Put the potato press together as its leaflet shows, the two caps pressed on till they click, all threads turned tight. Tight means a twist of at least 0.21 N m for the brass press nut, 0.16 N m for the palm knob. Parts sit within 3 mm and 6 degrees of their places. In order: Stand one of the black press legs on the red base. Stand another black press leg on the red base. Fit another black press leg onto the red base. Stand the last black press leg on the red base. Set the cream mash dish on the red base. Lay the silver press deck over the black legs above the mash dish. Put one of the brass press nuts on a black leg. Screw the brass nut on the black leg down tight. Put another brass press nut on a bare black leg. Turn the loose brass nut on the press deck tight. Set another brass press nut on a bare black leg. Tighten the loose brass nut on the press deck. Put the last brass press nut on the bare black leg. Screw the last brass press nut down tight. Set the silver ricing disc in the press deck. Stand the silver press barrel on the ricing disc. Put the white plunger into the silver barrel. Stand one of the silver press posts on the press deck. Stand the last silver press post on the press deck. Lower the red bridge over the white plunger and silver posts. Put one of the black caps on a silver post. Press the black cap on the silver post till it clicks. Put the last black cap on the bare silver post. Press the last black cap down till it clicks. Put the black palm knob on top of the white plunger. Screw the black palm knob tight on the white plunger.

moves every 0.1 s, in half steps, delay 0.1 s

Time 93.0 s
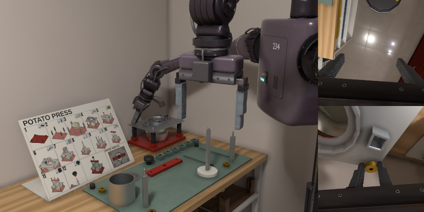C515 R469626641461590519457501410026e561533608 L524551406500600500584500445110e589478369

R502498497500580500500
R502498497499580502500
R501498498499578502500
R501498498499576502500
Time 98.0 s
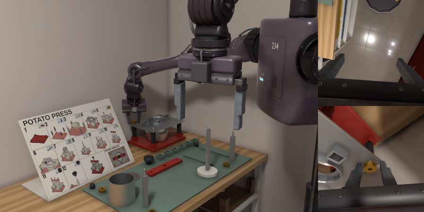C515 R468626641487590542405500470036e550539601 L524551406500600500584500445110e589478369

R502498497500422500500
R502498497500422500500
R502496497500420500500
R502496497500420500500
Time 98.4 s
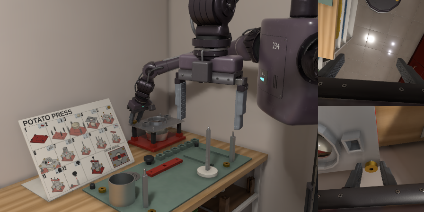C515 R469626641465590525444501417036e562535608 L523551406500600500584500445110e589478369

R503496500500420500500
R503498500500420500500
R503498500500422500500
R502498497500430500484
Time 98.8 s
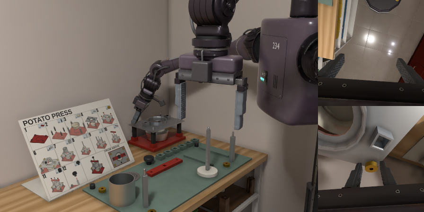C515 R469626641457590500500500400036e561535608 L524551406500600500584500445110e589477369

R501496496500458500500
R501496496500494500500
R504500498500534500500
R506500499500566500500
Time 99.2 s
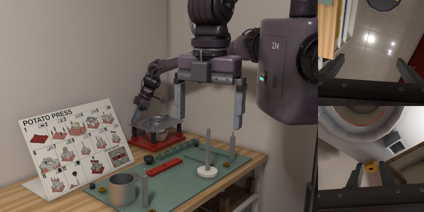C515 R468626641458590494513500401027e560536607 L523551406500600500584500445110e589478369

R506500499500578500500e521490508
R504500498500580500492
R502500497500580500500
R502500497500580500500
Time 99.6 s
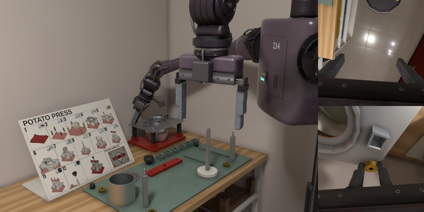C515 R469626641461590519457500410027e562535608 L524551406500600500584500445110e589477369

R502500497500580500500
R502500497500580500500
R502500497500578500500
R502500497499576502500
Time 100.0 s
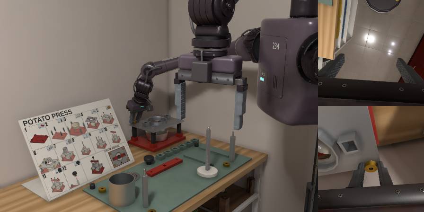C515 R469626641482590540410501457027e552540602 L523551406500600500584500445110e589477369

R501500498499572502500
R501498498500566500510
R502498497500546500509
R504498495500522500500
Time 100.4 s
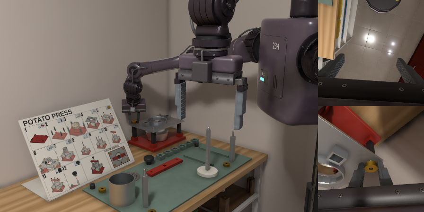C515 R468626641501590544400501500027e537543590 L523551406500600500584500445110e589477369

R502498497499490502500
R503496500499458502500
R507494500500440500500
R507496497500430500500
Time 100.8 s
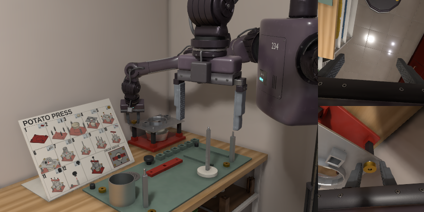C515 R468626641494590543401501484036e546542598 L523551406500600500584500445110e589478369

R502498497499424502500
R501498496499422502500
R501498496500420500500
R502498497500420500500
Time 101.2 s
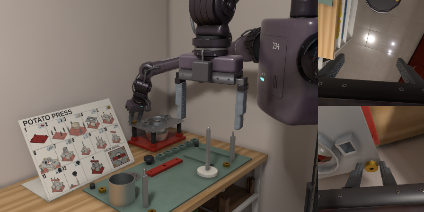C515 R469626641469590530431501428036e560537607 L523551406500600500584500445110e589478369

R501496498500420500500
R503496500500420500500
R503498500500422500500e492494497
R501498498500422500500
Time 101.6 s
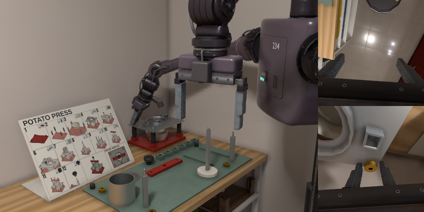C515 R469626641458591507484501401036e563535608 L524551406500600500584500445110e589478369

R500494497499428502484
R502498497500454500500
R502498497500488500500
R504498495500530500500
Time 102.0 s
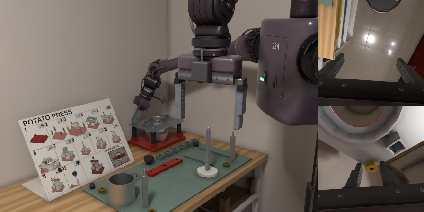C515 R468626641458590492519500402036e557536606 L523551406500600500584500445110e589478369

R507498497500564500500
R505498496500578500500
R504498498500580500500
R502498497500580500493
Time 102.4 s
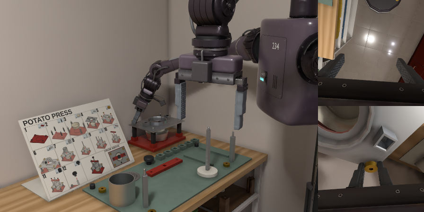C515 R469626641460590515465501406026e563536608 L524551406500600500584500445110e589478369

R502498497500580500500
R502498497499578502500
R502498497499578502500e444518472
R501498498499580502500
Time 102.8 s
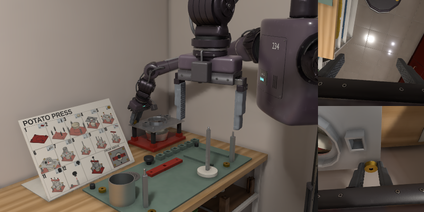C515 R469626641473590534423500437026e556539605 L523551406500600500584500445110e589478369

R502498497500578500500
R502498497500572500500
R501496498502568501510
R502498497502550501500
